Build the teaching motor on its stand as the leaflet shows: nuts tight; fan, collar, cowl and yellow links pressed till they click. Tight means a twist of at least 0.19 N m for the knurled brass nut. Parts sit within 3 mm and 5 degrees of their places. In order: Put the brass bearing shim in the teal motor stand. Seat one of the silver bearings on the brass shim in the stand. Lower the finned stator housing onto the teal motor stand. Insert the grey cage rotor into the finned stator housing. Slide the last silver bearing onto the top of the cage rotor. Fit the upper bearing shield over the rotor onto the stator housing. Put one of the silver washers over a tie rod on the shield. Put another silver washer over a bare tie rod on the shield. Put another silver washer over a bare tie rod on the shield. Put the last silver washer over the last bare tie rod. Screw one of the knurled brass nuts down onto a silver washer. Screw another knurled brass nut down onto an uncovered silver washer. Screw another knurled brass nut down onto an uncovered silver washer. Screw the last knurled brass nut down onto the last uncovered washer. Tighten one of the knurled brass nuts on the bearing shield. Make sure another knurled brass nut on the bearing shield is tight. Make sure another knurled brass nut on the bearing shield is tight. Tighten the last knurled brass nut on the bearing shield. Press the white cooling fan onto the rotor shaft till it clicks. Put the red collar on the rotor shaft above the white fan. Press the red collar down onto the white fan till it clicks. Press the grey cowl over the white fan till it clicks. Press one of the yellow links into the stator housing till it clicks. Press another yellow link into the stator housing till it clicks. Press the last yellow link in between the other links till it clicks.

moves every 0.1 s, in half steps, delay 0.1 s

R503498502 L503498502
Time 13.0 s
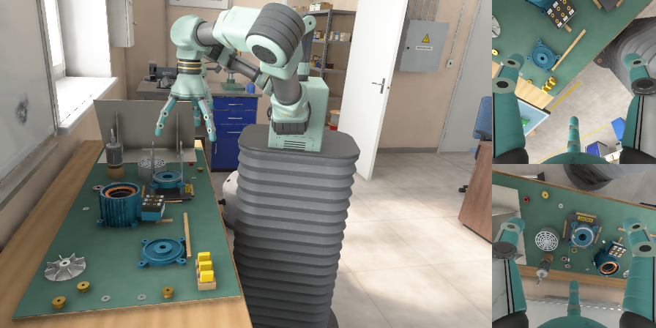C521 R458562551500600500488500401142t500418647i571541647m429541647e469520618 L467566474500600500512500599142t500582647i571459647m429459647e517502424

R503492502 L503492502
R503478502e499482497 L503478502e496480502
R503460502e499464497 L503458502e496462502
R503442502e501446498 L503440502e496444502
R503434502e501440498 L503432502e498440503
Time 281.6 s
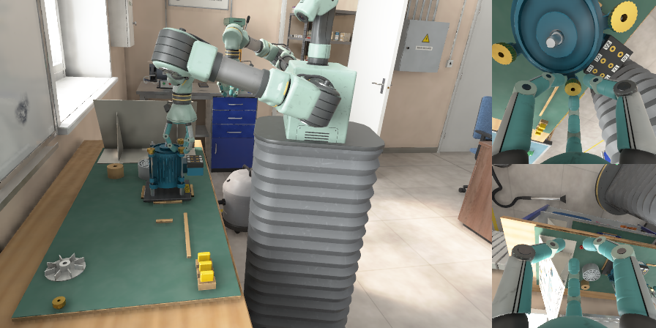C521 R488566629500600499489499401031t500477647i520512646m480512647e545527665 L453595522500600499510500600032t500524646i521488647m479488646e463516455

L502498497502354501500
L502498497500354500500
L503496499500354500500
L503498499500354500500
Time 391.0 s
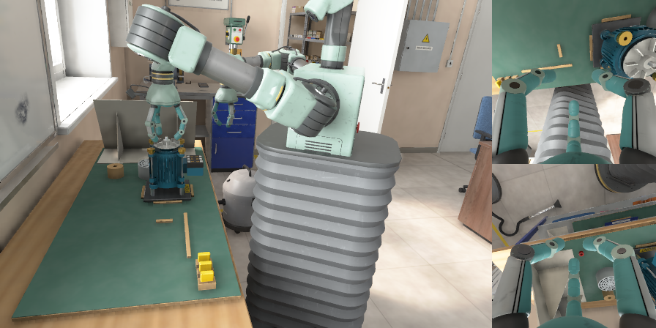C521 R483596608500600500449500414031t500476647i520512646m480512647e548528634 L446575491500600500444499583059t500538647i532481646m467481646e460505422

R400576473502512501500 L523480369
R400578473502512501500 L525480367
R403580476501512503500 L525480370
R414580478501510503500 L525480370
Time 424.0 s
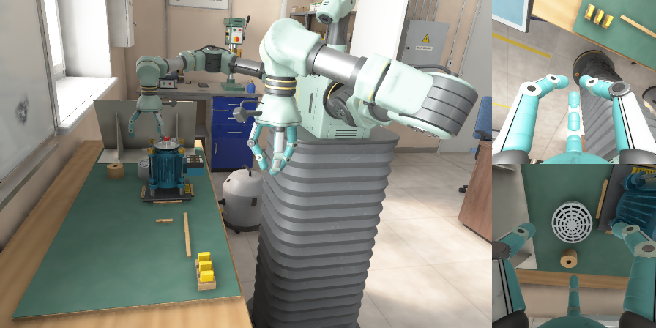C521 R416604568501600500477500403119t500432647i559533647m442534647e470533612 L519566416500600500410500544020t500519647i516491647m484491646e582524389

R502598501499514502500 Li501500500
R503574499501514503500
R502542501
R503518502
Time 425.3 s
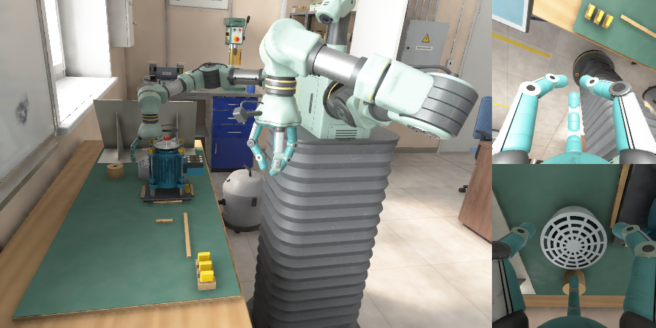C521 R415625568500600500469500405119t500432647i559533647m442534647e469547610 L519566416500600500410500544021t500519647i516491647m484491646e582524389

R502522501
hold
hold
R503498502t500505500i497499500m503498500
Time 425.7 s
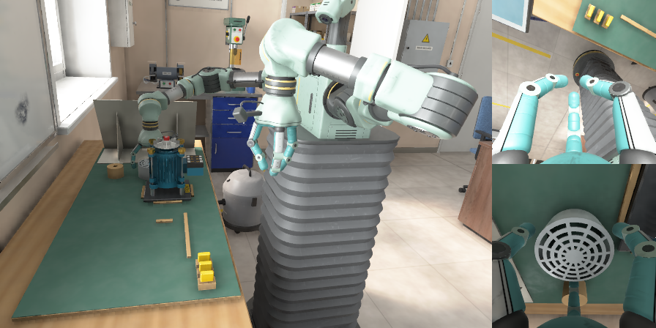C521 R415631568500600500469500405119t500432647i559533647m442534647e469550609 L519566416500600500410500544021t500519647i516491647m484491646e582524389

Rt500513500i491495500m510495500
Ri491495500m510495500
Ri491495500m510495500
Rt500497500i497498500m504497500
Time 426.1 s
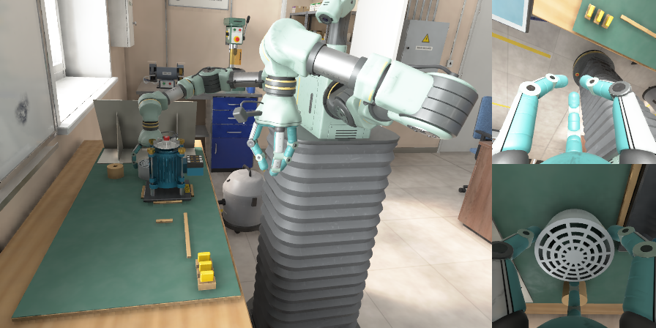C521 R416631568500600500469500405103t500441647i552530647m449530647e469550609 L519566416500600500410500544021t500519647i516491647m484491646e582524389

Rt500506501i485492500m515490500
Rt500517500i474485497m526484497
Rt500522499i471484496m530483496
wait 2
R502474501498498499500
R502450501498496499500
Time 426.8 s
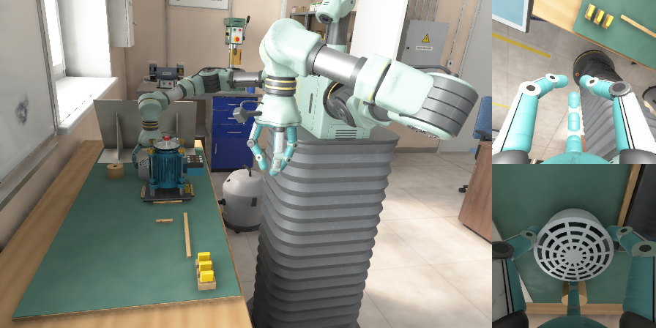C521 R416631568500600501469500405100t500442647i550528647m450528647e469550609 L519566416500600500410500544021t500519647i516491647m484491646e582524389

R501412503500492500500
R503388502500490500500
R503366502500486500500
R504358501500486500500
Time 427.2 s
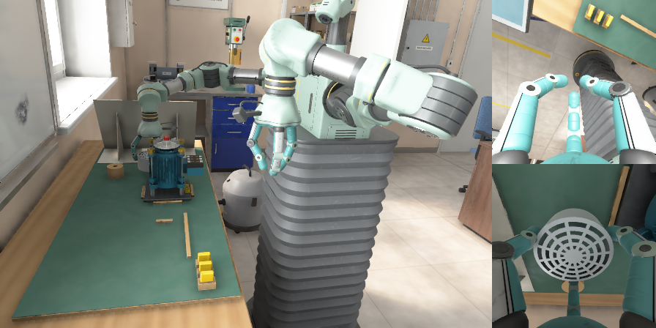C521 R415617568500600500473500404100t500442647i550528647m450528647e469540612 L519566416500600500410500544021t500519647i516491647m484491646e582524389

R508356496500484500500
R513358485500484500500
R526366465500484500500
R541378443500484500500
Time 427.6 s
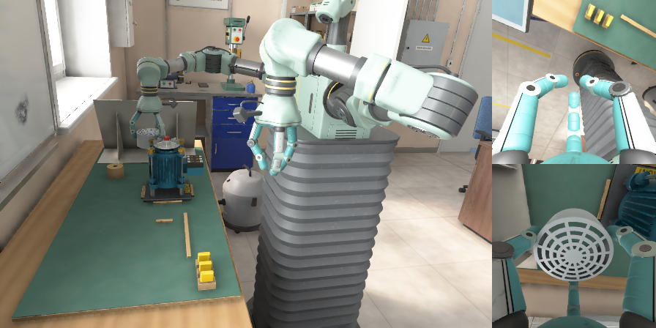C521 R416596567500600500481500402100t500442647i550528647m450528647e471529612 L519566416500600500410500544021t500519647i516491647m484491646e582524389

R555396422500486500500
R563412407500486500500
R569430397500486500500
R572446394499484497500
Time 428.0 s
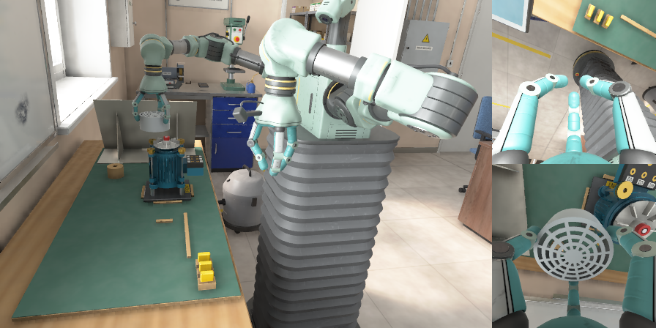C521 R424577555499600500490500401100t500442647i550528647m450528647e472517608 L519566416500600500410500544021t500519647i516491647m484491646e582524389

R572470394498484499500
R566498402498484499500
R550532430500486500500
R530558460500488500500
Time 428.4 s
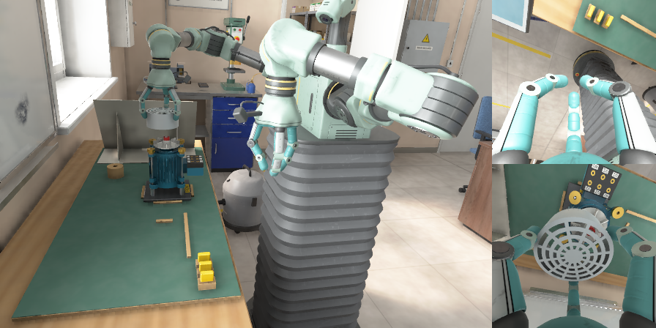C521 R435571537500600500499500400100t500442647i550528647m450528647e471513598 L519566416500600500410500544021t500519647i516491647m484491646e582524389

R513568487
R506562499
R502540504
hold
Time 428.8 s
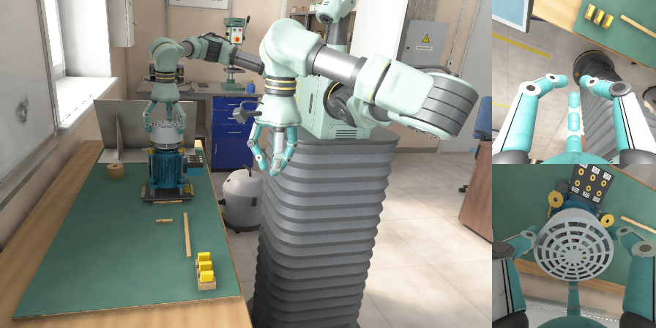C521 R439583531500600500504500400100t500442647i550528647m450528647e469520596 L519566416500600500410500544021t500519647i516491647m484491646e582524389

Rt500520498m528483495
hold
hold
R502498504
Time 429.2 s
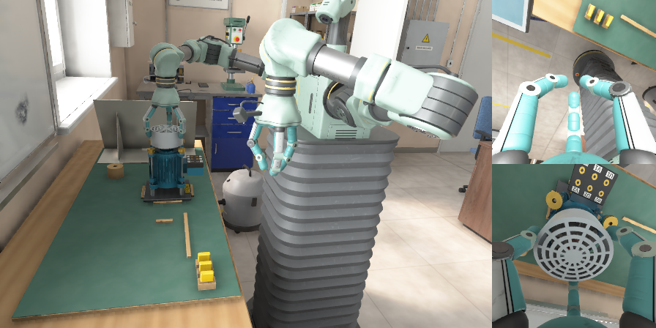C521 R439584531500600500504500400100t500442647i550528647m450528647e468521596 L519566416500600500410500544021t500519647i516491647m484491646e582524389

R501502503
R501506503
R501510503
R502512504
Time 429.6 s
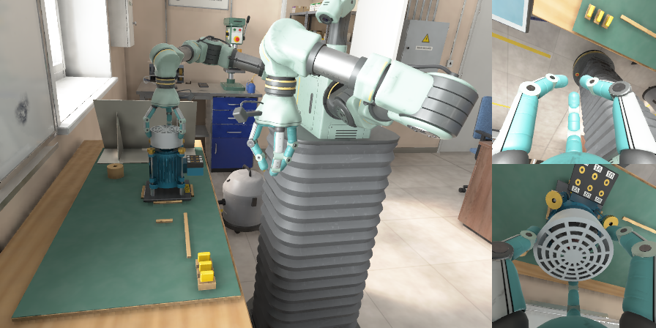C521 R439585531500600500504500400100t500441647i550528647m450528647e468521596 L519566416500600500410500544021t500519647i516491647m484491646e582524389

R503512502
R503510502
R501510503
R501510503
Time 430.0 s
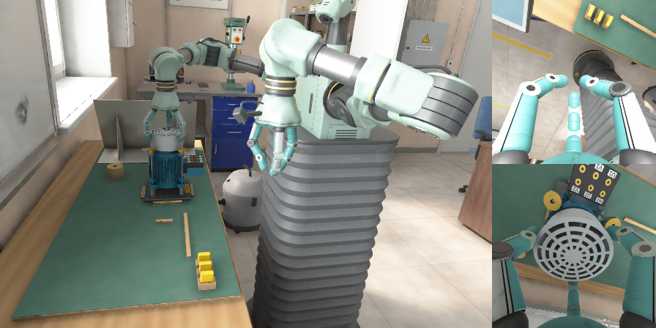C521 R439588531500600500504500400100t500441647i550528647m450528647e468523596 L519566416500600500410500544021t500519647i516491647m484491646e582524389

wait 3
R503498502t500525497i466481493m534480493
R503504502t500533495i457475488m543475487
R503510502t500535494i456474487m545474486
R502514504
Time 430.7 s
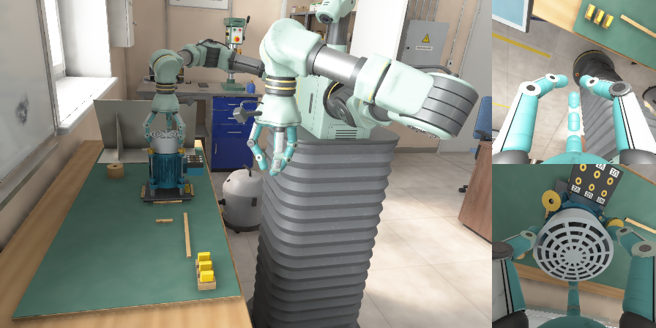C521 R438589531500600500504500400099t500442647i550527647m450527647e468524596 L519566416500600500410500544021t500519647i516491647m484491646e582524389

R502518504
R502522504i455475487
hold
R502524504t500534495i454475486m546475486
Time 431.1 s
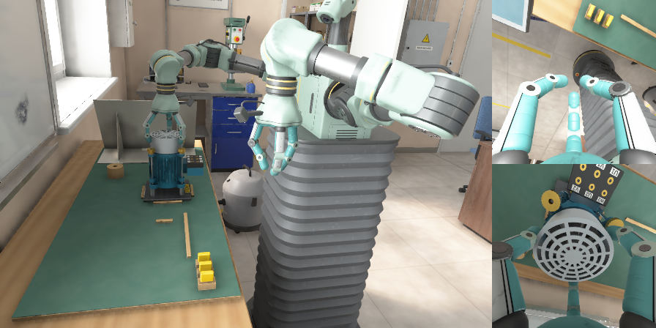C521 R439590531499600500504500400099t500442647i550527647m450527647e468524595 L520566416500600500410500544021t500519647i516491647m484491646e582524389

hold
R502524504
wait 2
R502510504
R502502504t500525498i464481492m536480492
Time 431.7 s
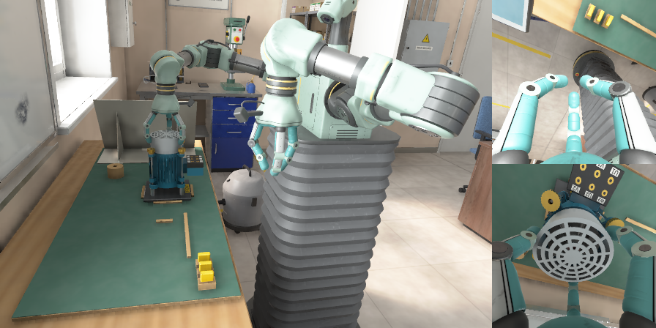C521 R439590531499600500504500400099t500442647i550527647m450527647e468524595 L520566416500600500410500544021t500519647i516491647m484491646e581524389

R502500504t500509500i487493500m513493500
Rt500499500i501500500m499500500
Rt500498500i501501500m498501500
Rt500497500i502501500m497502500
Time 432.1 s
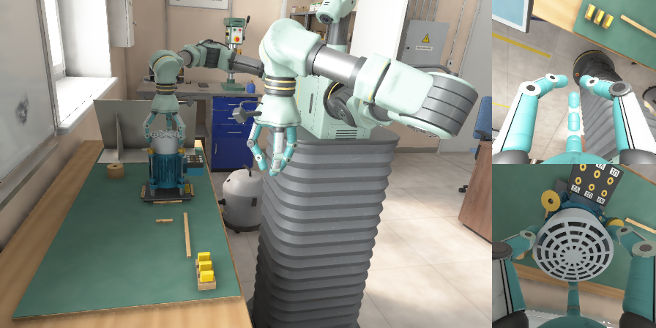C521 R438590531500600500504500400103t500440647i552528647m449528647e468524595 L519566416500600500410500544021t500519647i516491647m484491646e582524389

Rt500497500i503502500m497502500
Rt500493500i507505500m493505500
Rt500495500i505505500m495504500
Rm497503500
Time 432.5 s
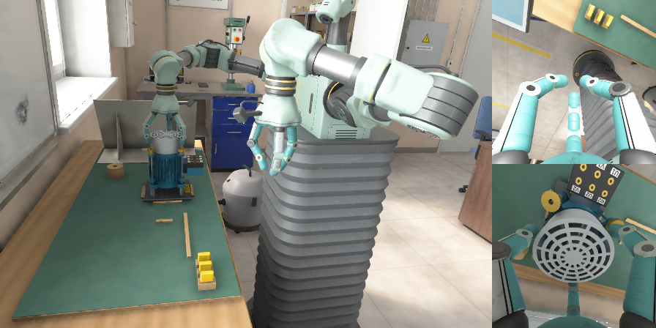C521 R438590531500600500504500400115t500434647i557531647m443532647e468524596 L519566416500600500410500544021t500519647i516491647m484491646e582524389

hold
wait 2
R503492502 L501500503500498500500
R503472502 L490518501500490500500
R504448505 L475540498500480500500
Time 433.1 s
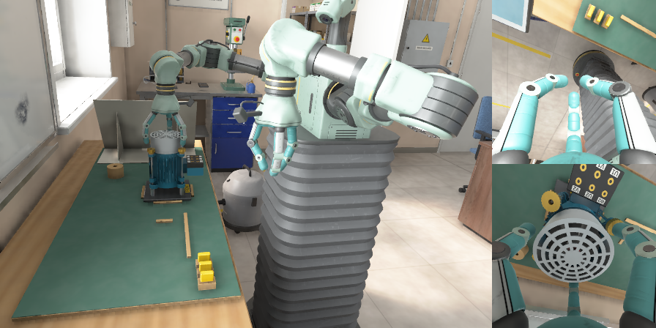C521 R439589531500600500504500400118t500433647i558533647m442533647e468524596 L519566416500600500409500542021t500519647i516491647m484491646e582524389

R508430520500498500500 L458566494500472500500
R518424541 L445586492500468500500
R533434576 L438600492499468502500
R545448605500498500500 L433606491499468502500
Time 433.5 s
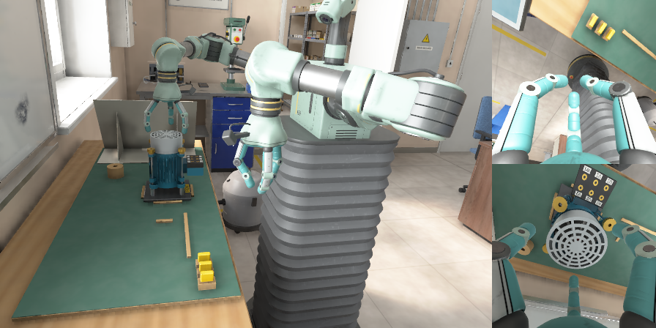C521 R440579535500600500505500400118t500433647i558533647m442533647e469518598 L512578415501600501404501528021t500519647i516491647m484491646e578526389

R553464625500496500500 L433610491499468502500
R558474633 L431610492499468502500
R558480633 L432610490499468502500e421518510
R558482633501498498500 L432610490501468503500e419522513
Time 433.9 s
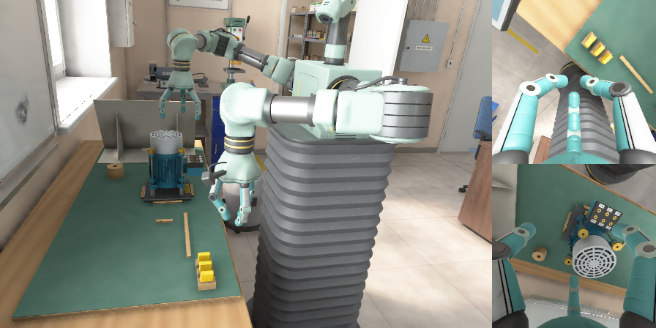C521 R449573555499600500507500400118t500433647i558533647m442533647e476514617 L500597413501600500400501510022t500519647i516491647m484491646e567528389

R557482630501496498500 L436604488501470503500
R559484631 L441596491501470503500
R559484631 L452578492498468503500
R559484634501498498500 L463558494498470503500
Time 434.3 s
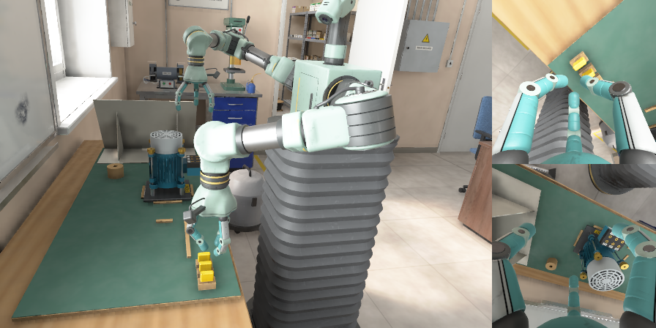C521 R459570580499600500509500400118t500433647i558533647m442533647e492515643 L488617411501600501401501489022t500519647i516491647m484491646e552534392

R559484634501496498500 L479534498499478502500
R559484631
R556484625
R550484616500498500500
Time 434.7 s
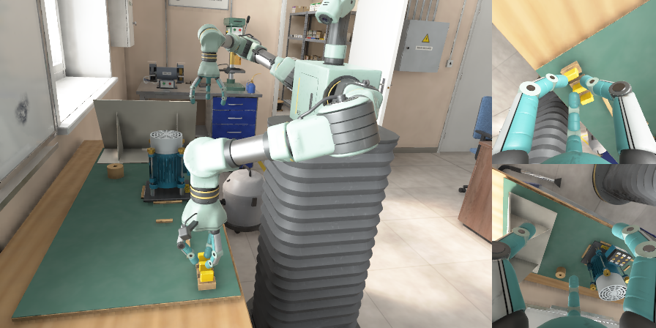C521 R468568600500600500511500401118t500433647i558533647m442533647e505519656 L485621410501600500402501480022t500519647i516491647m484491646e549536393

R542486596
R533490573501496498500
R520494542
hold
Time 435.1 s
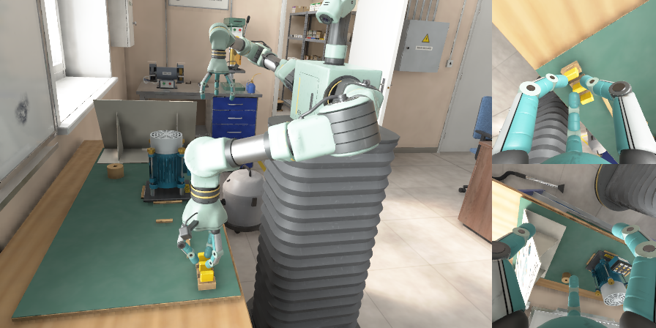C521 R475566616500600499512499401118t500433647i558533647m442533647e520527667 L485621411500600500402500480022t500519647i516491647m484491646e548536393

L501498498
hold
hold
hold
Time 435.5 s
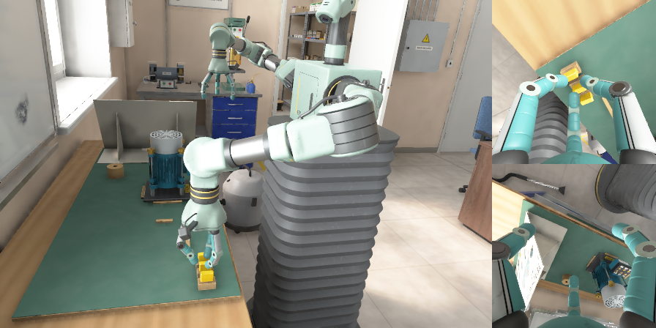C521 R475566617500600500513500401118t500433647i558533647m442533647e520527667 L485621410500600500402500480022t500519647i516491647m484491646e548536393

hold
R502496501 L503518502
L504540505
L504556505
L503552502
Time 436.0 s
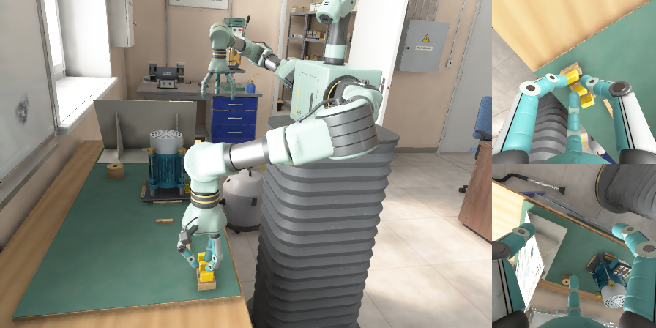C521 R475566617500600500512500401118t500433647i558533647m442533647e520527667 L485626411501600500402501480022t500519647i516491647m484491646e547539393

L502534501
hold
hold
Lt500496500i496502500m503502501
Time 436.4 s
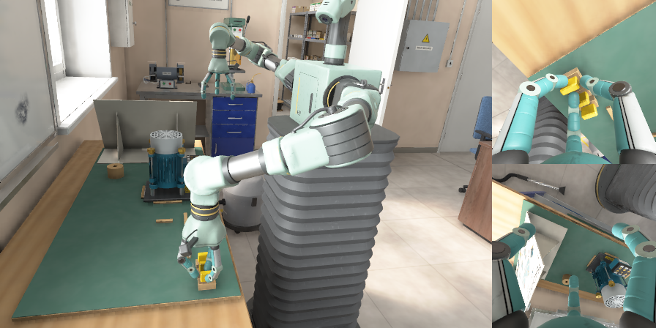C521 R475566617500600500513500401118t500433647i558533647m442533647e520527667 L485631411500600500402500480021t500519647i516491647m484490646e546541393

Lt500495500i495503500
Lt500495500m504503500
Lt500498499i498501499
L503498499t500495497i494504496m507504496
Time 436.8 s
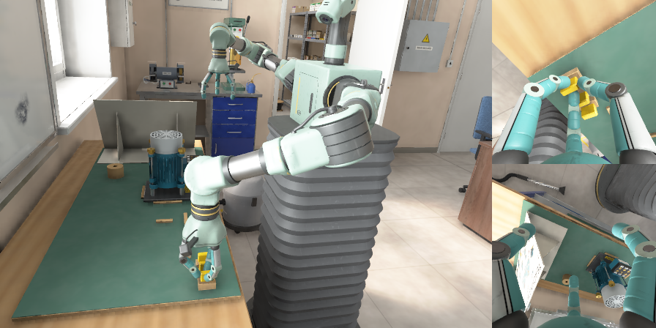C521 R475566617500600500513500401118t500433647i558533647m442533647e520527667 L485631411500600500402500480013t500514647i513493647m487492647e546541393

Lt500493496i489506494m510506494
Lt500492496i489506494m511506494
Lt500495498i492504496m508504496
hold
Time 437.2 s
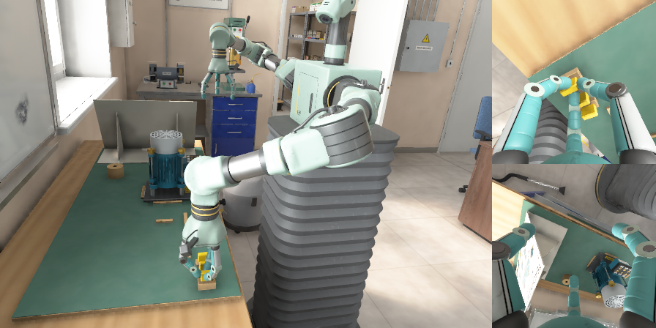C521 R475566617500600500513500401118t500433647i558533647m442533647e520527667 L485631411500600500402500480010t500513646i512494646m488494646e546541393

hold
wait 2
L501498498
hold
hold
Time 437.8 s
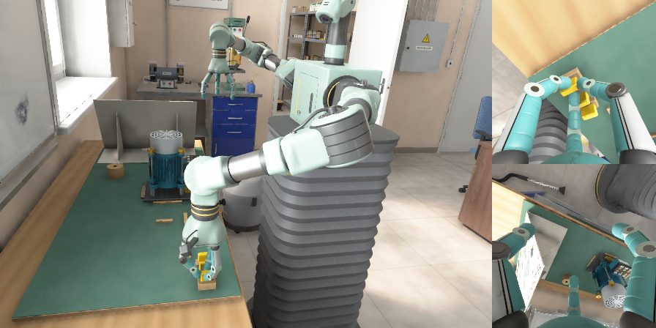C521 R475566617500600500513500401118t500433647i558533647m442533647e520527667 L485631411500600500402500480011t500513646i512494646m488494646e546541393

L502498501
hold
hold
L502476501
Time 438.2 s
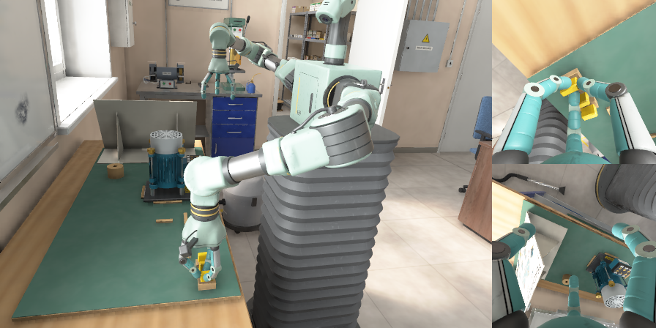C521 R475566617500600500513500401118t500433647i558533647m442533647e520527667 L485631411500600500402500480011t500513646i512494646m488494646e546541393

L502450504
L499418516499506502500
L495404535500516500500
L490406568500544500500
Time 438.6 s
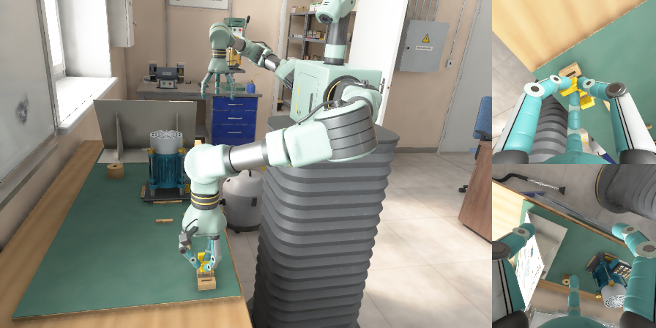C521 R475566617500600500513500401118t500433647i558533647m442533647e520527667 L485621413500600500402500483011t500513646i512494646m488494646e548537393

L486420596500574500500e456448523
L482440620500596500500
L480454629498604499500
L480466634499604497500
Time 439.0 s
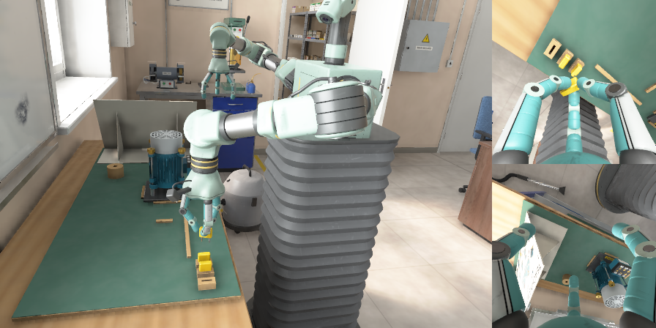C521 R475566617500600500512500401118t500433647i558533647m442533647e520527667 L482609431500600500405500531011t500513646i512494646m488494646e540528397

L480470634500604500500t500493497i491505496m509503496
L479472635503604499500i490505495m510504495
L479472635502604501500t500492496i488506494m511505494
L480472634500604500500m511506494
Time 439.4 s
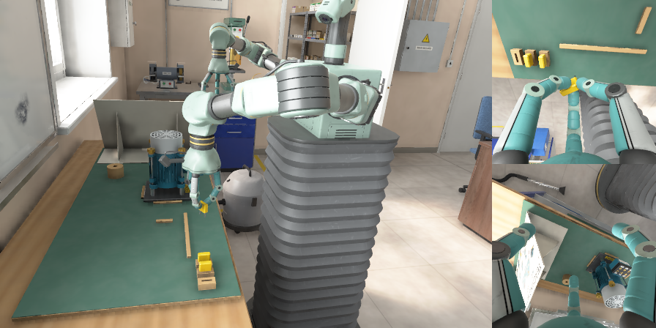C521 R475566617500600500513500401118t500433647i558533647m442533647e520527667 L478605451500600500434500575010t500513646i512494646m489493646e529524404

L482472635500604500500
L480472636501606498500i488506493
L479472635501606498500
L480472634502604501500
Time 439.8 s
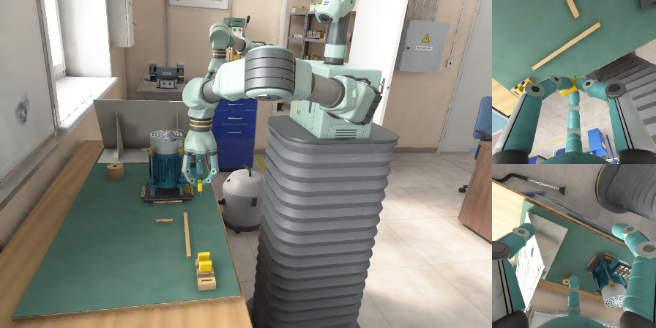C521 R475566617500600500513500401118t500433647i558533647m442533647e520527667 L474600477501600499499501600010t500512646i512494646m488493646e511518422

L480472634502604501500
L481472632502604501500
L480472634500606500500
L480474634500604500500
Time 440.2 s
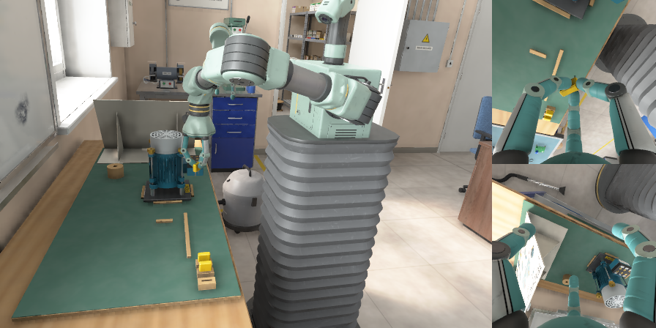C521 R475566617500600500513500401118t500433647i558533647m442533647e520527667 L470596500500600499557500582010t500512646i512494646m488493646e501514441

L480478634502604501500
L482486627503604499500
L484498617503598499500
L487516590500568500500
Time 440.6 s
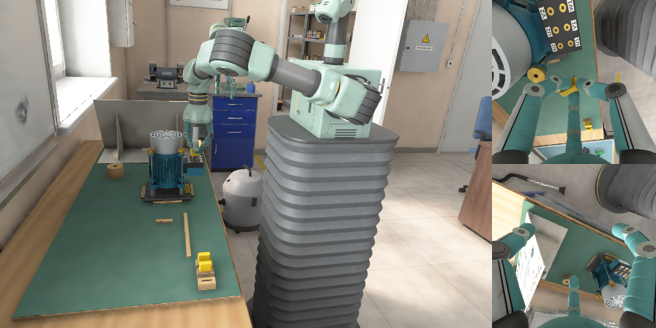C521 R475566617500600500513500401118t500433647i558533647m442533647e520526667 L466593523500600500594500535010t500512646i512494646m488493646e494513461

L494528559500536500500
L498524528
L502514508502502501500
hold
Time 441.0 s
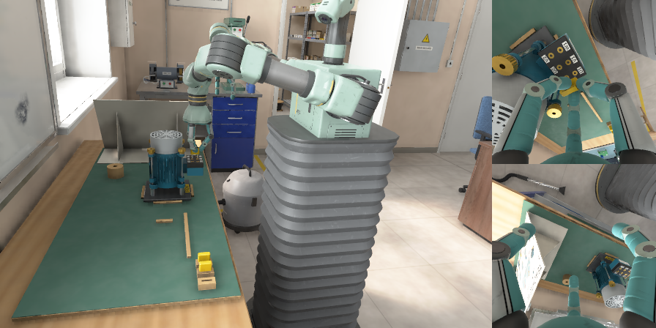C521 R475566617500600500513500401118t500433647i558533647m442533647e520526667 L465598531501600500598499520010t500512646i512494646m488493646e492517469

hold
hold
L503496499
hold
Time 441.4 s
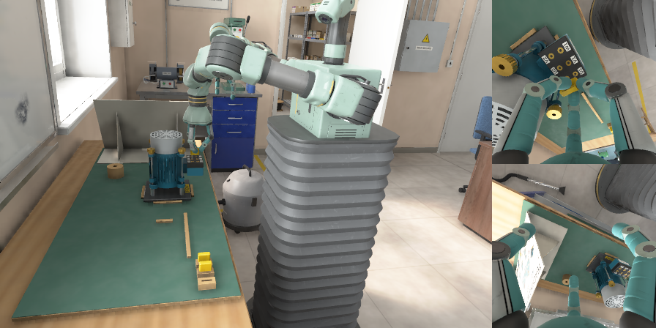C521 R475566617500600500513500401118t500433647i558533647m442533647e520526667 L465598530500600500598500520010t500512646i512494646m488493646e492517469

L502500497
L503508495
L504512493
L505510496
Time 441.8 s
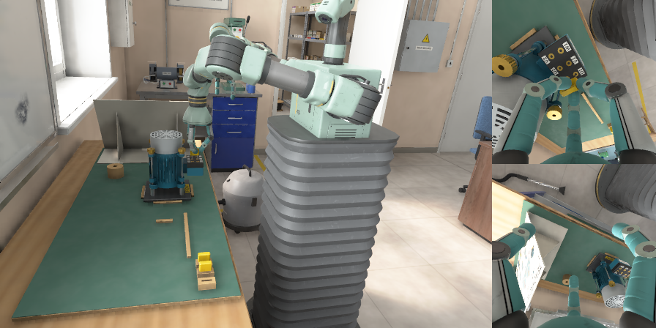C521 R475566617500600500512500401118t500433647i558533647m442533647e520526667 L465599530500600500598500520010t500512646i512494646m488493646e492517469

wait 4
Lm512505494
hold
L505498496
hold
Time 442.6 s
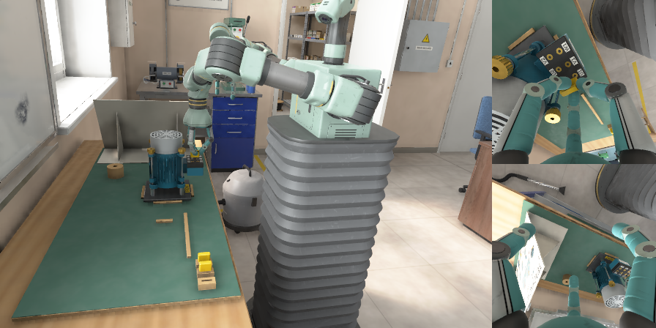C521 R475566617500600500513500401118t500433647i558533647m442533647e520526667 L465600530500600500598500520010t500512645i512494646m489493646e492518469

hold
L502496497
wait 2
L503500499
L503504499
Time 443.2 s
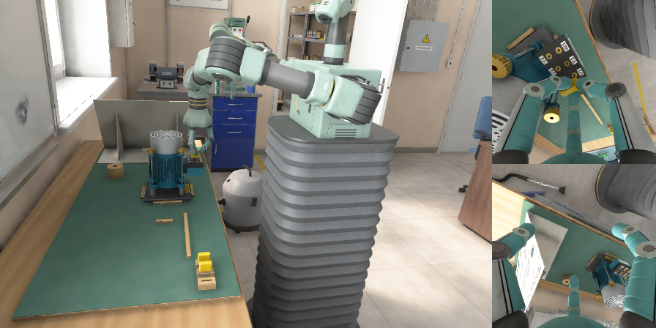C521 R475566617500600500513500401118t500433647i558533647m442533647e520526667 L465600530500600500598500520010t500512645i512494646m489493646e492518468

L503508499
L501510498
L501508498
hold
